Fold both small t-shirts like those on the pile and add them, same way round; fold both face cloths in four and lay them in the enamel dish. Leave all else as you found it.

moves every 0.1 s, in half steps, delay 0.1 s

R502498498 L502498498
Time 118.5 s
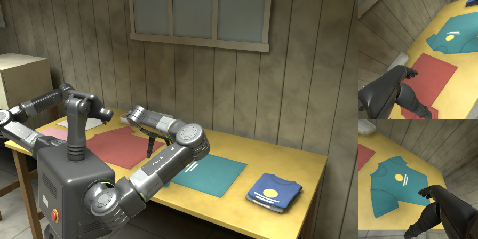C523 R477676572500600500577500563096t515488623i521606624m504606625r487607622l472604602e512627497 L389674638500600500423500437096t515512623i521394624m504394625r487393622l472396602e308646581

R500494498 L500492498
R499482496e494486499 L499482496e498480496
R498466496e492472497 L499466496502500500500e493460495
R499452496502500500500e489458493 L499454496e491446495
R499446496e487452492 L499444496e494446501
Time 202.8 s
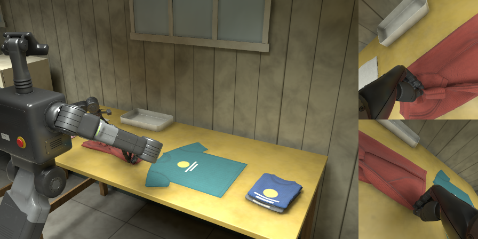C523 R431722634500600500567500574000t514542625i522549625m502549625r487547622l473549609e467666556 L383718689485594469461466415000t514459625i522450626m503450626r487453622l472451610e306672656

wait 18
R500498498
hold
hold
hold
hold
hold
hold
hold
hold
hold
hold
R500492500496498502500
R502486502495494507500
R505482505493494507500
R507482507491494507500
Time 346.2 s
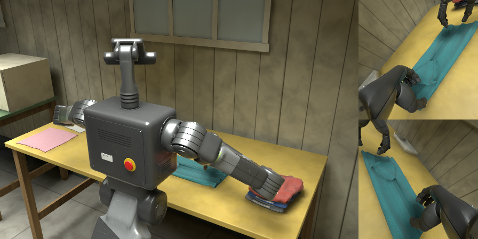C523 R525706597499599516493484599044t515517625i521576625m504576626r487577622l472579609e576670504 L462708624499600499418499443044t515483624i521424625m504423625r488423621l472421609e364649610

R457498514494480501500 L500498530502524498500
R454498516496480499500 L502498530502526498500
R450498517496478499500 L502498532502528498500
R444500519494476499500 L502500534500530498500e505484509
R439498524494476499500 L505500536500532498500e508482513
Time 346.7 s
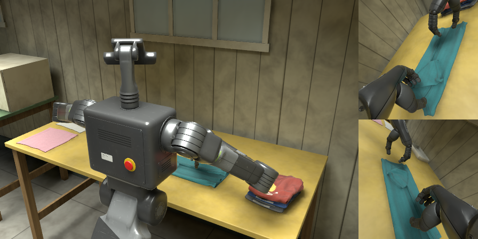C523 R512706602498599510474489596044t515517625i521576625m504576626r487577622l472579609e573670515 L463708633501600500407501464044t515483624i521424625m504423625r488423621l472421609e364645611

R433500527494474499500 L505500536502534498500
R429500529494474499500 L507500535502534498500
R427500530494474499500 L506502533500534498500
R425498532496474497500 L506502533500536498500
R425500532496476497500e457488570 L506502533502536498500
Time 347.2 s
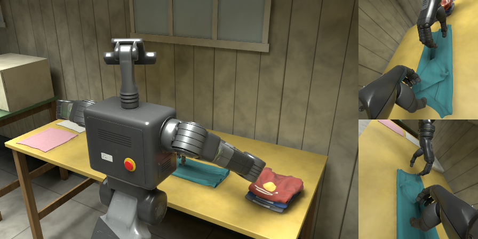C523 R494707609498600504453496588044t515517625i521576625m504576626r487577622l472579609e564670533 L464709643503600500400503493044t515483624i521424625m504423625r488423621l472421609e368644615

R427500532496476497500 L508502529502534498500
R431502529496476497500 L510502527500532498500
R433502527496478499500 L509502525500528498500
R439500526498480498500 L507502521500526498500
R441500526498482498500 L507502519502524498500
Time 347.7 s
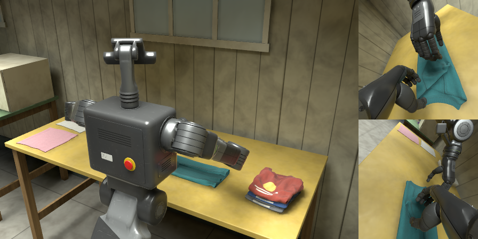C523 R476708617500600499436501577044t515517625i521576625m504576626r487577622l472579609e551667549 L466710650505600498402505520044t515483624i521424625m504423625r488423621l472421609e376648619

R448502523498484496500 L506504515500520500500
R452502522498486496500 L508504513500516500500
R460502519498488498500 L507504511500514500500
R464504517498488498500 L507504507500512498500
R470508514500488498500e469480528 L505506505502510500500
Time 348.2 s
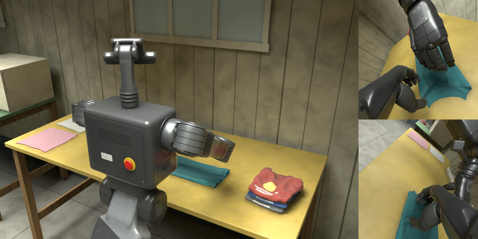C523 R464709623503600496427505568044t515517625i521576625m504576626r487577622l472579609e539665557 L467712654505600497406506534044t515483624i521424625m504423625r488423621l472421609e383650621

R470512514500490498500e476470529 L504510503500508500500
R474514513500492498500e477468527 L505512505500508500500
R477516511500494500500e475474523 L505512505500508500500
R479516511500494500500e474486515 L504512503502506500500
R481516508500494500500 L502512502500504500500
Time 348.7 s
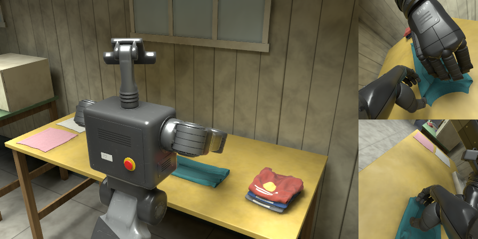C523 R458713627505600496422507562044t515517625i521576625m504576626r487577622l472579609e533658564 L468715656506600497409506541044t515483624i521424625m504423625r488423621l472421609e388652622

R483516506500494498500 L502512500500504500500
R485514506500496498500 L502510500500504500500
R487512506500496500500 L502508500
R488510504500496500500 L502508500500502500500
R494506501
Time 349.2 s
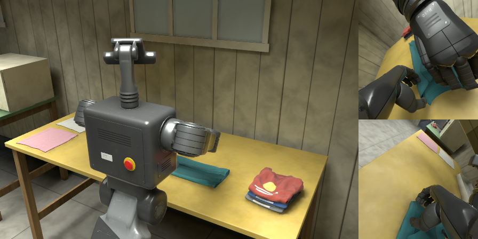C523 R454718629506600495419508558044t515517625i521576625m504576626r487577622l472579609e527659565 L469718656505600497410506543044t515483624i521424625m504423625r488423621l472421609e390654622

hold
hold
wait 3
R501496496 L501496496
hold
hold
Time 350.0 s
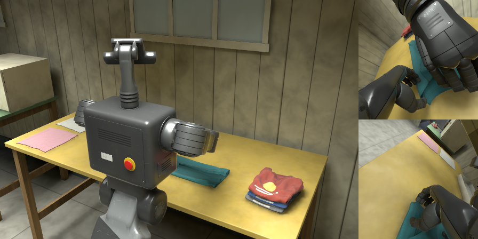C523 R453718629507600495419508558044t515517625i521576625m504576626r487577622l472579609e527659565 L469718656506600497410506543044t515483624i521424625m504423625r488423621l472421609e390654622

hold
R500502498 L500502498
R500506498 L499506496
R501512496 L501510496
R501514496 L501512496
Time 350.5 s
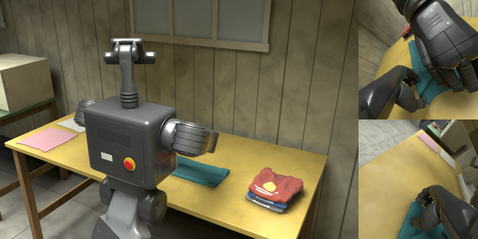C523 R453719629507600495419508558044t515517625i521576625m504576626r487577622l472579609e526660565 L469720656505600497410506543044t515483624i521424625m504423625r488423621l472421609e390655622

R502514498 L501512496
R502512498 L502512498
R502510498 L502510498
R502510498 L499510496
hold
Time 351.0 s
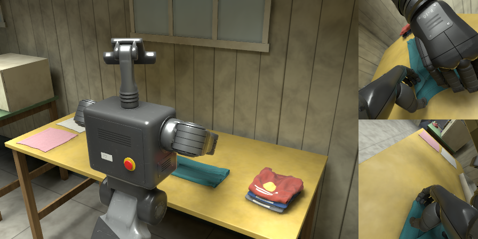C523 R454723629507600495419508558044t515517625i521576625m504576626r487577622l472579609e525662564 L469723656506600497410506543044t515483624i521424625m504423625r488423621l472421609e391656621

Rt500504500i500497500m500496500r500497500l500498500 Lt500498500i500503500m500502500r500502500l500503500
R503500496t500506500i500495500m500495500r500495500l500496500 L501500496t500496500i500505500m500504500r500505500l500505500
R505500495m500495500r500495500l500496500 L505500495m500504500l500505500
R505498495t500505500i500495500m500495500r500495500l500496500 Lt500496500i500505500m500504500r500505500l500505500
R505498495t500504500i500495500m500495500r500495500l500495500 L505500495i500505500m500504500r500505500l500505500
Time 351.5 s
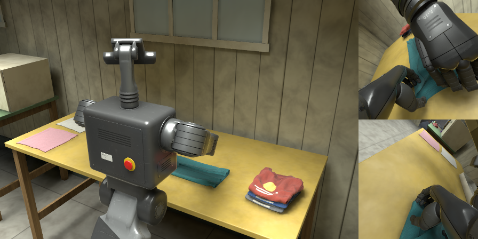C523 R454723629506600496419508558033t515523625i521571625m504570625r487571622l472575609e526662564 L469724655506600497410506543036t515479624i521429625m504427625r488428621l472427609e392657621

R505498495t500504500i500495500m500495500r500495500 L505500495t500497500i500505500m500504500l500505500
R505498493t500505500i500495500m500495500r500495500l500495500 L505500495t500497501i500505500m500504501r500505500l500505500
R505498493t500505500i500495500m500495500r500495500l500495500 L505500495t500497501i500506500m500504501r500504500l500505500
R505498493t500505500i500495500m500495500r500495500l500495500 L505500495t500496500i500506500m500505500r500504500l500505500
R505498495t500505500i500495500m500494500r500495500l501494500 L505500495t500494500i500506500m500506500r500504500l500505500
